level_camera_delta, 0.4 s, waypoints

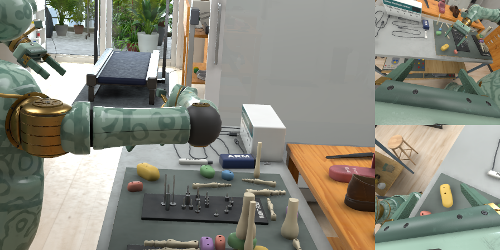R -89 512 1514, -47 76 45, 73 5 68, 110. L -394 357 1690, 79 57 -21, -20 -9 -98, 110. Base. Camera 635, 2 28 96, 100 -6 0

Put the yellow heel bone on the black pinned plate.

R520519507497501490500 L500500500 B500500500
